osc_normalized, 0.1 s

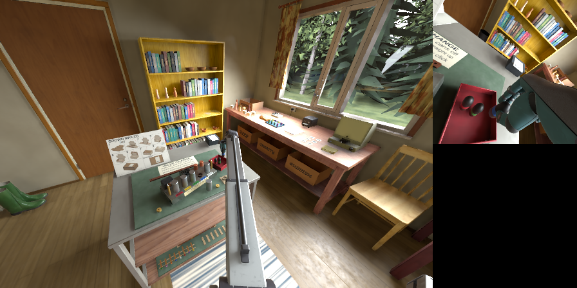R 760 -557 142, 0 -1 -100, 94 -34 1, 16, tips 15 32 121, 24 61 122, 6 65 122, -8 29 64, -17 31 56. Base. Camera 24 113 798, 67 -54 -51, -63 -78 0

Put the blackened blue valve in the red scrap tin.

[0.001, 0.002, -0.015, 0.000, 0.000, 0.000, 0.98, 0.000, 0.000, 0.000, 0.000, 0.000, 0.000, 0.000, 0.000, 0.000, 0.000, 0.000, 0.000, 0.000, 0.000, 0.000, 0.000, 0.000, 0.000]
